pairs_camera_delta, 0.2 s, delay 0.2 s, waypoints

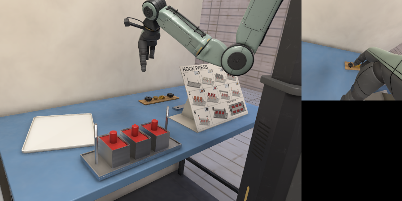R -34 -155 993, -8 95 31, -8 -32 94, 83, tips 20 -13 147, 20 125 148, 8 52 90, -13 48 80. Base. Camera 448, 6 -94 -33

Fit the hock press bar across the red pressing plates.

position x=+35 y=+6 z=+34 rotation rx=-2.6 ry=+6.0 rz=+1.7 grip=-1 thumb thumb_x=-1 thumb_y=+1 thumb_z=+0 index index_x=+0 index_y=+0 index_z=+0 middle middle_x=+0 middle_y=+0 middle_z=+0 ring ring_x=+0 ring_y=+0 ring_z=+0 | base forward=+1 left=+0 turn_left=+0.1
